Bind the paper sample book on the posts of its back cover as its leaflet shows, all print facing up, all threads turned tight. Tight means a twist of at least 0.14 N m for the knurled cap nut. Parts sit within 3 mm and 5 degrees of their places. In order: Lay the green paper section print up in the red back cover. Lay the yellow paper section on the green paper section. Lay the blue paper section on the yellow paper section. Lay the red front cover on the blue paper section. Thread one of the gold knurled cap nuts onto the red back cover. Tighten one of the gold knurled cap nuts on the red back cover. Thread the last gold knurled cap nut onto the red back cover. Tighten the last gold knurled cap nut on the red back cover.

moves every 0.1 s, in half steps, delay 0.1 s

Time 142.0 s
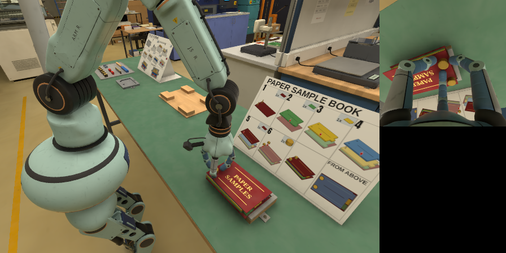C535 R517615356499600499519501598027t500479647i519511647m481511647e467484372

R500500500500470500500t500505500i495497500m504498500
Rt500505500i495497500m504498500
R500500500498498499500t500505500i499500500m504498500
Rt500499500i500500499m504497500
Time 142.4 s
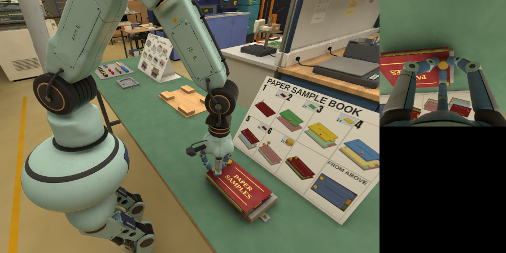C535 R516615356499600499500501600019t500484647i516509648m485509647e467484372

R500500500500500500500t500509495i487492493m511494494
Rt500516491i477487486m519489487
R500500500500506500500t500518490i476486485m521488485
R500500500500534500500m520488487
R500500500500564500500t500517491
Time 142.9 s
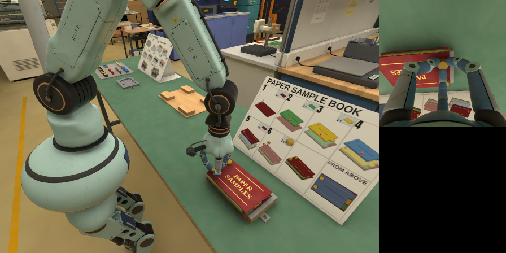C535 R516616356499600499501501600015t500485646i514508647m487508646e467484372

R500500500500590500500
R500500500500608500500t500518491i476487485m521488486
R500498500500614500500t500521489i473485482m523486483
R500498500502616501500t500523487i471484480m526485481
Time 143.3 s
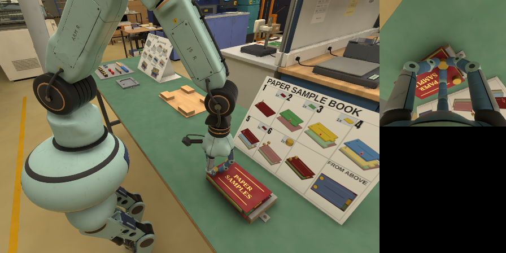C535 R516616356499600500559501581015t500485646i514508646m487508646e467484372

R500500500502616501500t500524486i470483478m527484479
R501500498499616502500
R501498498499616502500
R502498501500616500500
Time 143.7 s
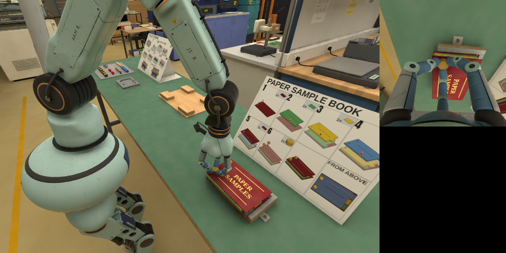C535 R516616356499600501600501507015t500485646i515508646m487508646e468484372

R502498501500614500500
R501500498500614500500
R501500498500618500500
R503500499500616500500
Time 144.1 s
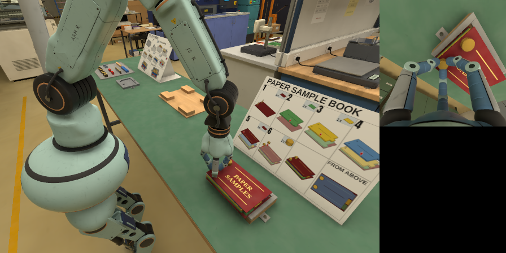C535 R516616356500600501570501429015t500485646i514507646m487508646e467484372

R503502499499616502500
R503504499499614502500
R503506499500616500500
R501506498500612500500
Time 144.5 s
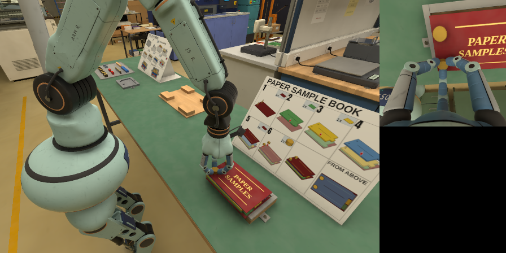C535 R516616356500600501490501400015t500485646i514507646m487508646e467484372

R501506498499602502500
R501506498499588502500i470486479m526482480
R502506496500574500500
R502506496500560500500
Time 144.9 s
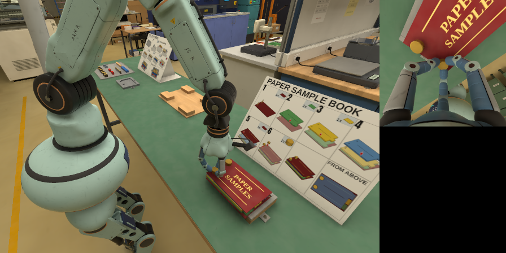C535 R516616356501600500424501435015t500485646i515505646m488509646e467483372

R502506496500548500500i468488479m525480480
R502506496499536502500
R501506498499526502500
R501506498500518500500
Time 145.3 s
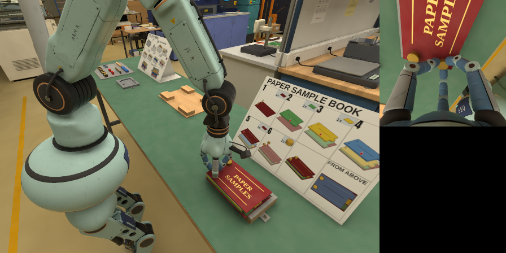C535 R516616356501600499406501466015t500485646i515506646m488509646e467483372

Ri468488479m524479479
hold
hold
R502504496500494500500t500513494i483494492m513489492
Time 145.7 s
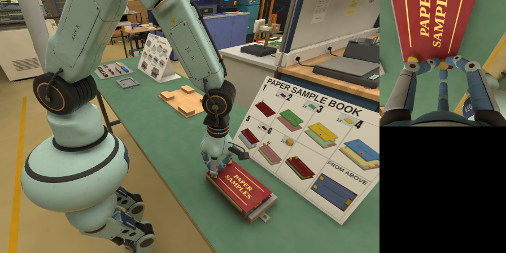C535 R516616356501600499403501474015t500485646i515506646m488509646e467483372

R502502496500486500500t500499500i499500500m501500500
R501498498502484501500t500498500i502501500m499501500
R501496498502484501500t500496500i504501500m497502500
R501498498500486500500t500494500i505503500m495503500
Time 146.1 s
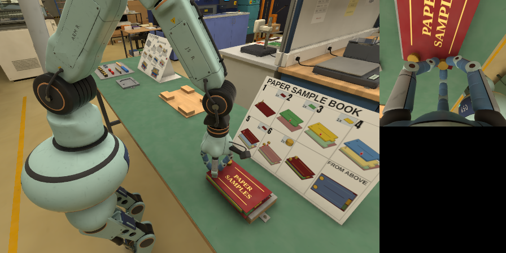C535 R516616356501600500406501467019t500483647i516508647m486510647e467483372

R500498500500490500500t500494500m494502500
R500498500500494500500t500496500i502503500
Rm498500500
hold
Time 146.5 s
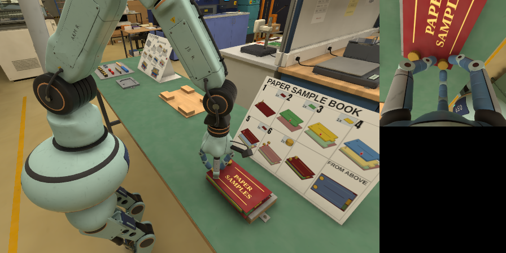C535 R517615356501600500409501460030t500477647i520510647m480512647e467483372

Ri500501500m500499500
hold
R497502501
Rt500505500i496498500m504498500
Rm504498500
Rt500505500i496498500m504498500
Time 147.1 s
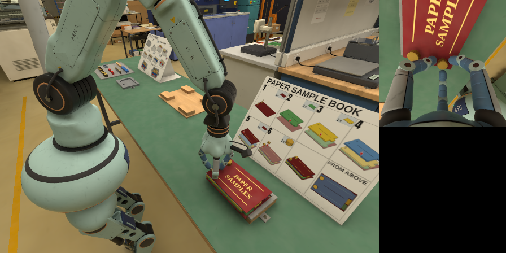C535 R516615356501600500409501459027t500479647i519511647m481511647e467483372

Rt500505500i496497500m504497500
Rt500505500i496497500m504497500
Rt500500499i496497500m504497500
Rt500505498i494497497m506497497
Rt500514493i483491490m517491490
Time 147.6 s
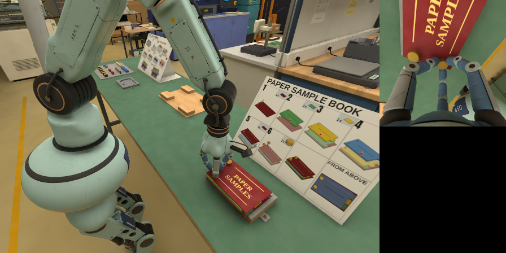C535 R516615356501600500409501459019t500482647i515508647m485509647e467483372

Rt500523488i474485481m526485481
Rt500525485i471484478m528484478
Rt500524486
Rt500523486m527483479
R502498501
R504500502500504500500
R504500502500508500500
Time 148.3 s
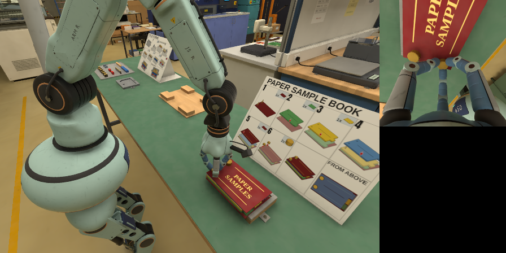C535 R516616356501600500409501460015t500485646i513508646m487508646e467483372

R502500501500514500500
R502500501500522500500
R502500501500530500500
R503502499500532500500
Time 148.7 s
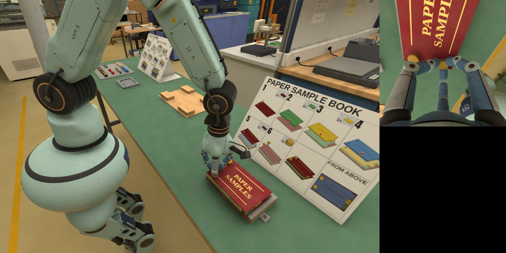C535 R517616356501600500404501472015t500485646i514506646m488510646e467483372

R501502498500532500500t500522487i470486478m525480479
R500500500500532500500
R500500500500528500500i470489479m524477479
R500500500500522500500t500517491i475494486m517479486
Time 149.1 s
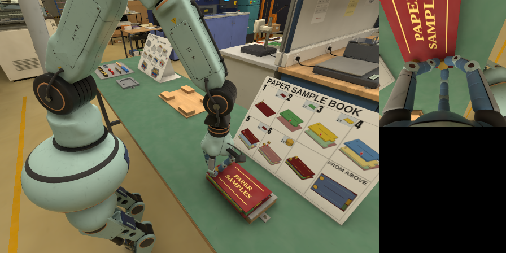C535 R517616356501600499400501496015t500485646i515504645m489512646e467483372

R500500500500516500500i475496486m516478486
R500500500500512500500t500519490i472495484m518476483
R500500500500508500500t500521488i470494481m521474480
R500500500500506500500t500522487i469494480m522473479
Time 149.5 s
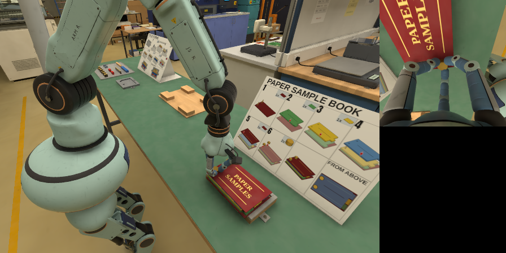C535 R517616356501600499400501506015t500485646i514503645m489512646e467483372

Rm521472479
Ri469495481m521471479
hold
Rt501523487i469497481m520470479
Rt501518491i476494486m519477484
Rt500506497i491499496m507492496
Rt500499500i501501500m499500500
Rt500497500i502502500m497501500
Rt500495500i504503500m496502500
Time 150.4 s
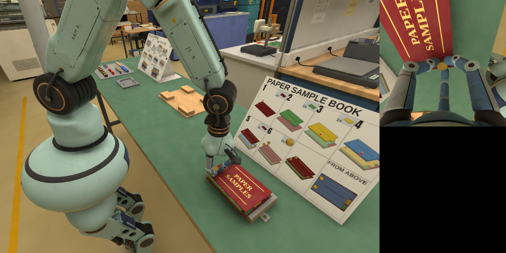C535 R517616356501600500400501508018t500483646i516503646m488514646e467483372

R500502500500502500500t500494500i505506500m493500500
Ri504507501m493499500
Rm495498500
hold
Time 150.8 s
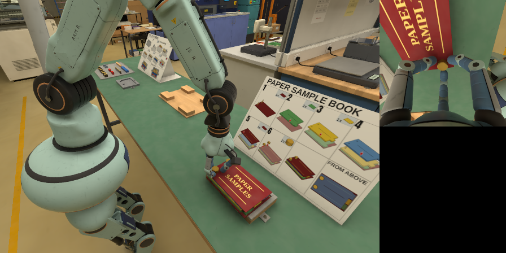C535 R517616356501600500400501509028t500477646i520508646m482514646e467483372

hold
R500486500t500493500i506504500m494502500
R500468500t500481500i516510500m484508500
R492442502t500482500i516510500m484509500
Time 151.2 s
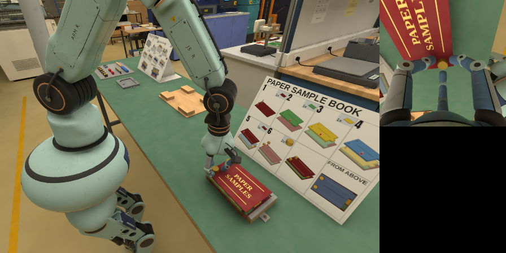C535 R517615356501600500400501509033t500475646i521511646m479513646e467483372

R482426504
R466418508m495503500
R453424511
R451432510
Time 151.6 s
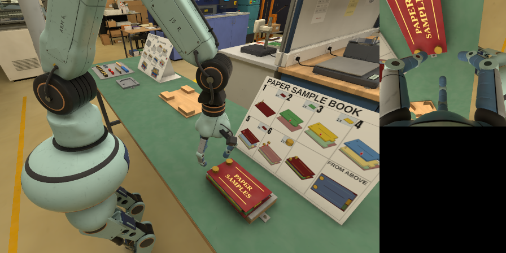C535 R511598358502600499400502509069t500458646i537521646m463521646e455475375

R457448508
R467464507
R479478505
R492490502
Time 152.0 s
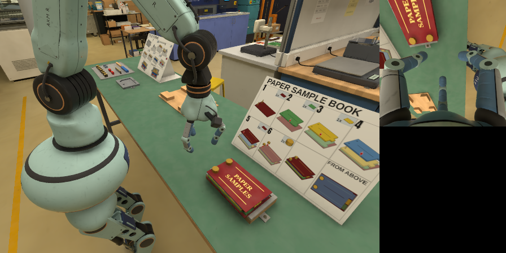C535 R503588359502600499400502509069t500457646i537521646m463521646e441468378

R497498501
hold
R500500500
hold
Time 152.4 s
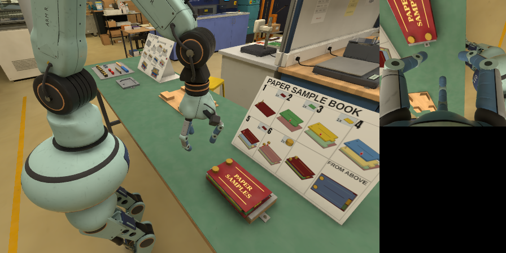C535 R502587359501600499400501509069t500457646i537521646m463521646e439467379

hold
hold
hold
hold
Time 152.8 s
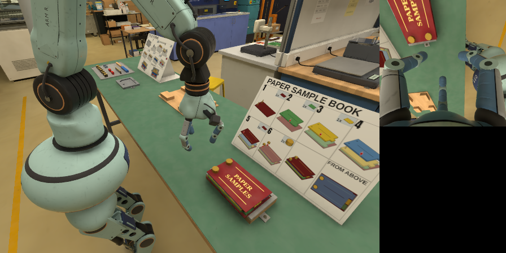C535 R502587359501600499400501509069t500457646i537521646m463521646e439467379

done
